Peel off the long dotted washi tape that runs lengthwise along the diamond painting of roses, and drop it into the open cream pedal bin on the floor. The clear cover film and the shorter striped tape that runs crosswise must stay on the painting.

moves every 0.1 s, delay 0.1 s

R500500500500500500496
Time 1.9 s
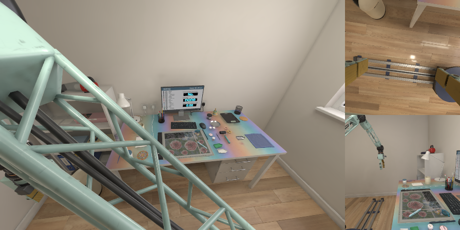C534 R361664313500600500600500510176e438495285

R506501505
R516503514500500500489
R526504525
R534505532500500500493
R539506536
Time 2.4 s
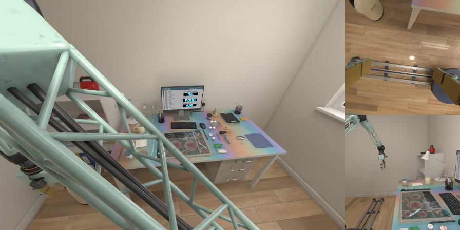C534 R369666320500600500600500510162e441493289

R541506537500500500493
R541506539
R541507539501500499493
R541508538
R541507538501500498493
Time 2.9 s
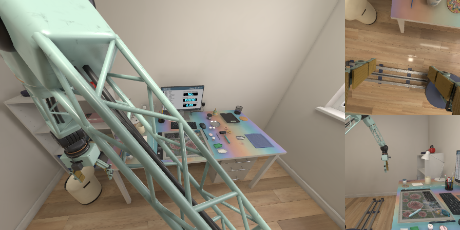C534 R391669340499600499599502510144e452490303

R542506538
R542507538501500499493
R541507538
R541507539501500498493
R541507538
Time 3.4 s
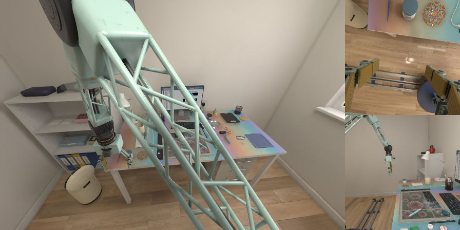C534 R414673361499600499599502510126e463490318

R541507538501501499493
R541507538
R541507538501500498492
R541507539
R541507539502500499493
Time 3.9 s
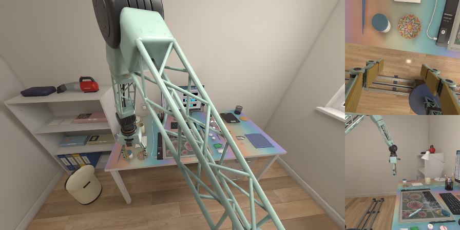C534 R436677381499600498599501510107e475492333

R541506538
R541506538501500499493
R541507539501500498500
R542508539501500498493
R541507538
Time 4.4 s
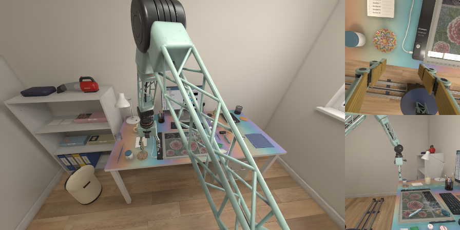C534 R458681402499600498599501510090e489495347

R541507539502500499493
R540507539
R541507539502500499493
R541506539
R541507538501501499493
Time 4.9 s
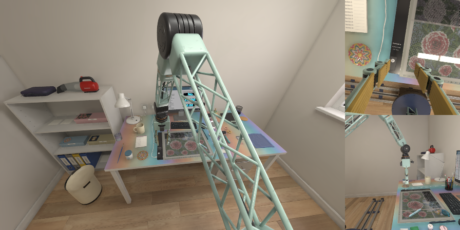C534 R481684423499600499599501511072e504501361

R541507539
R541507539502500498493
R541507539
R541507539502500499492
R541507539
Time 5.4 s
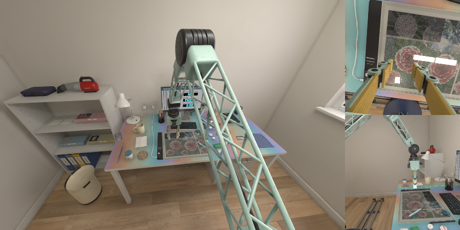C534 R503688443499600498599501510054e519510372

R541507538502500499493
R540507539
R541507539502500499493
R541508539
R541507539502500499493
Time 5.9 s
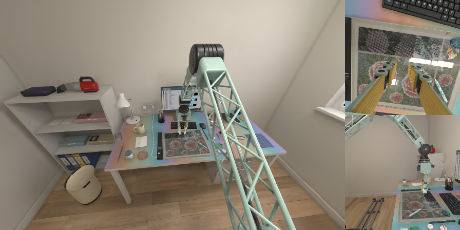C534 R525692464499600498599501510035e533521383

R541507539
R541507539502500499495
R538507536
R534507533502500499497
R527505527
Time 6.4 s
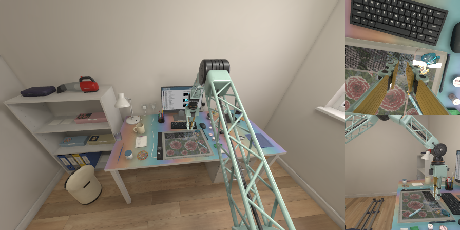C534 R547695484499600498599501510020e547536392

R520504520
R511502511
R504501505
hold
hold
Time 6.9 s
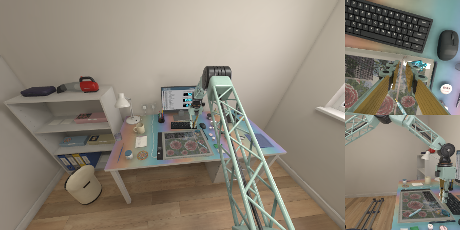C534 R555697491499600499599501510020e553544395

hold
hold
R500503502500505500500
R500507503500509500500
R500511504500512500500
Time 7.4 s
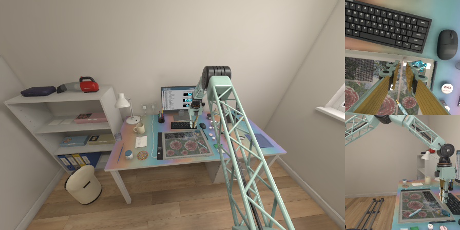C534 R555697492500600500600500506020e553544395

R500512505500514500500
R500513505500513500500
R501514504501510500500
R501512502501505500500
R500512501
